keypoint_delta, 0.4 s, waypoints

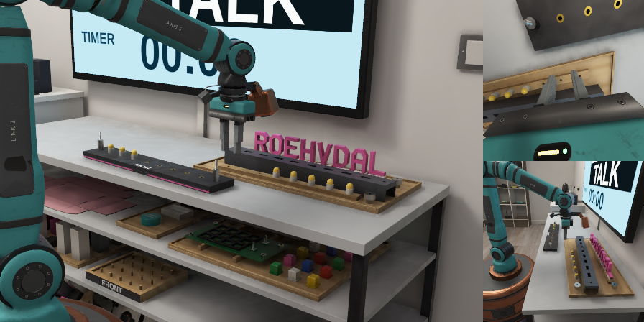R -18 334 1408, -1 100 0, -79 -1 61, 29. Base. Camera 416, 1 25 97, 100 -3 0

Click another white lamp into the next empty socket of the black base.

R611517459502500500502501499 B500500500
